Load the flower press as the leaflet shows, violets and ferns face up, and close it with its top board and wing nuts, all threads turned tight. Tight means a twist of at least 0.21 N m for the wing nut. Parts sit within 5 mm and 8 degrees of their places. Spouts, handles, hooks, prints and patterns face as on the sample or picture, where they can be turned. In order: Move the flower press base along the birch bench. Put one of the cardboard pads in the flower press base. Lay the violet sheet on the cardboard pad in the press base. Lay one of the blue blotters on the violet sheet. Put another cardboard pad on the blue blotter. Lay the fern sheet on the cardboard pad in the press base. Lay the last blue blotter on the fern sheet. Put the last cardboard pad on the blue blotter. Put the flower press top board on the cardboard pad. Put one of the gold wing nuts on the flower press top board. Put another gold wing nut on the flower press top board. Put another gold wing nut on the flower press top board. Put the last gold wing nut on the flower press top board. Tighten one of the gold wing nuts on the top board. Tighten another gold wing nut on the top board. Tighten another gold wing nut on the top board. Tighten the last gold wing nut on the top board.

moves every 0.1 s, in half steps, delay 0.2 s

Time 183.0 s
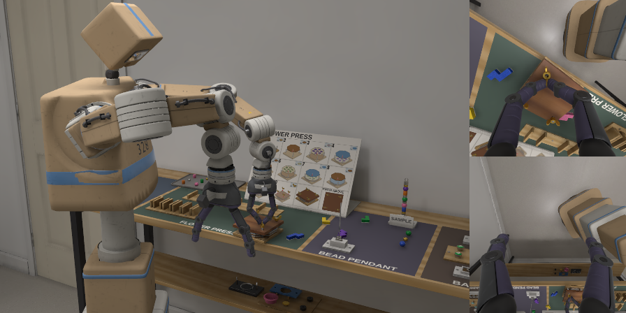C514 R493616513500600500415500553126t500425646i500574647e458536475 L521652635500600500400500491000t500506645i500492646e489559671

L498498506
L496498505
hold
L496496500t500489495i500519490
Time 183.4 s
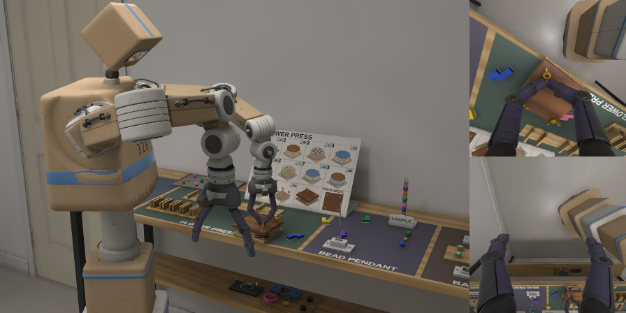C514 R493616513500600500415500553126t500425646i500574647e458536475 L521652635500600500400500491000t500506645i500492646e489559672

hold
hold
hold
L497500503
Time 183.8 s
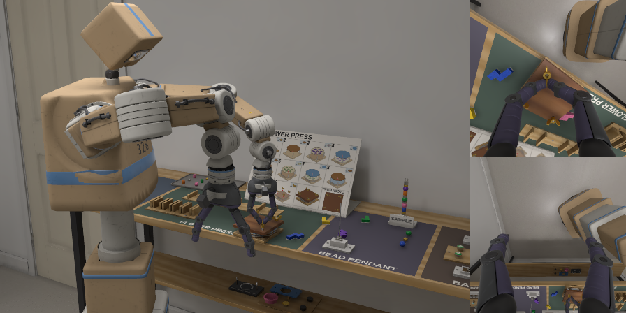C514 R493616513500600500415500553126t500425646i500574647e458536475 L521652635500600500400500491000t500506645i500492646e489559672

L497504503
L497506503
L497504501
hold
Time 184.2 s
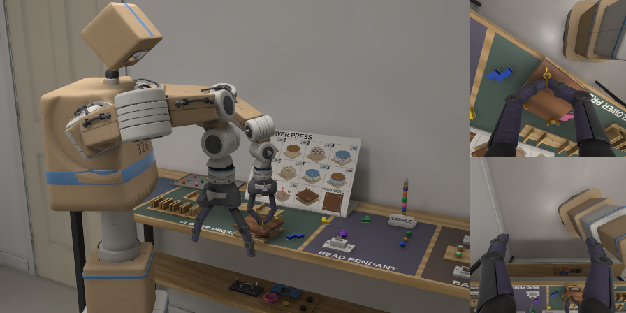C514 R493616513500600500415500553126t500425646i500574647e458536475 L521653635500600500400500491000t500506645i500492646e489559671

hold
hold
L501498503498548499500e502486490
L506498500498596499500
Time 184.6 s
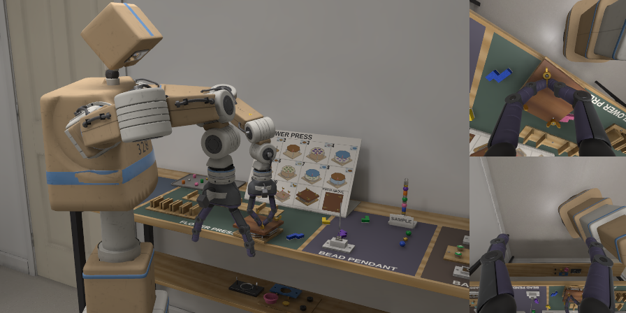C514 R493616513500600500415500553126t500425646i500574647e458536475 L521653635500600500400500491000t500506646i500492646e489560671

L509496499500620500500
L508498495500622500500
L507498494500618500500
L505498493498618499500i500517491e497496480
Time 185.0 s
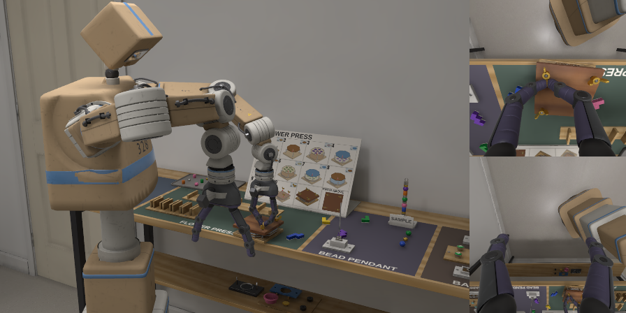C514 R493616513500600500415500553126t500425646i500574647e458536475 L524653634499600500429499570000t500507646i500493645e489555667

L502498490498622499500e496504481
L499498491501620498500e498510484
L497498490501622498500e500508483
L495498490500622500500e498508484
